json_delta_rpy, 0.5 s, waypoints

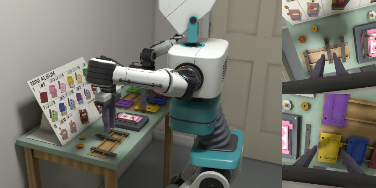R 320 -199 21, 0 0 -100, -8 -100 0, 90. L 372 170 54, 0 0 -100, -16 -99 0, 30. Base. Camera -188 1409 728, 30 -88 -36, -95 -32 0

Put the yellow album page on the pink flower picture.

{"right": {"position": {"x": 0.4, "y": 0.2, "z": -10.7}, "rotation": {"roll": 0.0, "pitch": -0.1, "yaw": -0.1}, "grip": 0.58}, "base": {"forward": -0.2, "left": 0.0, "turn_left": 0.0}}
